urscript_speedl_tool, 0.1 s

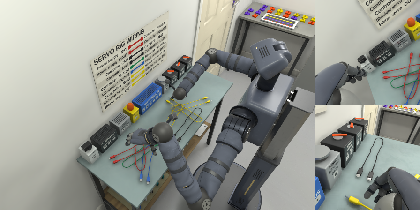R 112 1096 1109, -37 88 30, 62 0 78, 11, tips 15 28 124, 15 65 125, 6 43 74, -10 40 66, -21 39 59. L -57 851 557, 0 100 0, 82 0 -57, 96, tips 15 12 123, 21 -106 124, 4 -106 125, -13 -107 122, -28 -104 102. Base. Camera 1172, 0 73 68, 100 0 0

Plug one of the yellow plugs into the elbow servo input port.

speedl(in_tool([-0.008, 0.071, 0.057, -0.11, 0.03, 0.16]), a=5) # right
rq_move(223) # right
set_thumb([0.000, 0.000, 0.000]) # right
set_index([0.000, 0.000, 0.000]) # right
set_middle([0.000, 0.000, 0.000]) # right
set_ring([0.000, 0.000, 0.000]) # right
set_little([0.000, 0.000, 0.000]) # right
speedl(in_tool([0.000, 0.000, 0.000, 0.00, 0.00, 0.00]), a=5) # left
rq_move(0) # left
set_thumb([0.000, 0.000, 0.000]) # left
set_index([0.000, 0.000, 0.000]) # left
set_middle([0.000, 0.000, 0.000]) # left
set_ring([0.000, 0.000, 0.000]) # left
set_little([0.000, 0.000, 0.000]) # left
set_base([0.000, 0.000, 0.00])
